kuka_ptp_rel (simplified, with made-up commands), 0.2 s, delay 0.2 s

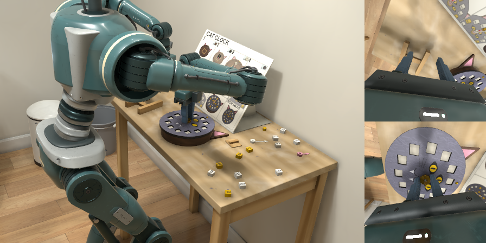R joints 78 25 -96 117 -104 86 160, 334 -42 843, 0 0 -100, 92 40 0, 26. L joints 103 55 -116 124 -92 73 -88, 367 214 878, -1 0 -100, 42 -91 0, 60. Torso joints 363. Base. Camera -382 -1105 1519, 48 74 -47, 85 -53 4

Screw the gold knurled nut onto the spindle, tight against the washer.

R: GRIP(38.9)
